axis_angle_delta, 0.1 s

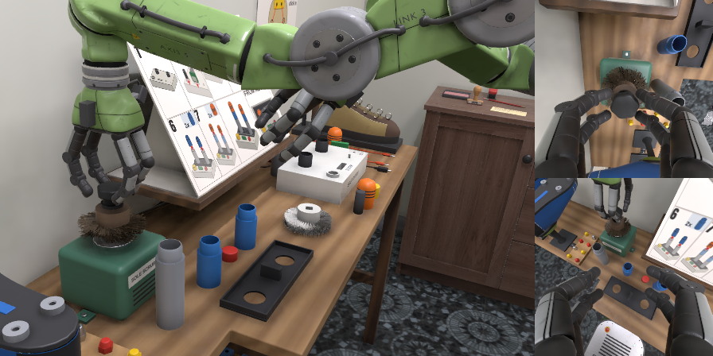R 472 109 264, 56 28 -78, 45 -90 0, 64, tips 18 -40 147, 18 40 147, -18 40 147, -18 -40 147. L 674 232 184, 0 0 -100, -100 0 0, 31, tips 19 23 146, 18 -24 146, -18 -26 146, -18 25 146. Base. Camera 239 798 492, 30 -88 -38, -93 -35 7

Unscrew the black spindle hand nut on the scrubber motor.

right position: 0.0 0.0 0.0; gripper: 6.4; thumb: 0.0 0.0 0.0; index: 0.0 0.0 0.0; middle: 0.0 0.0 0.0; ring: 0.0 0.0 0.0
left position: -0.1 0.0 0.0; rotation: 0.00 0.00 -1.00 30.0; gripper: 3.5; thumb: -0.1 0.2 0.1; index: 0.0 -0.1 0.1; middle: 0.0 0.0 0.0; ring: 0.0 0.1 0.0
base: 0.0 0.0 0.0
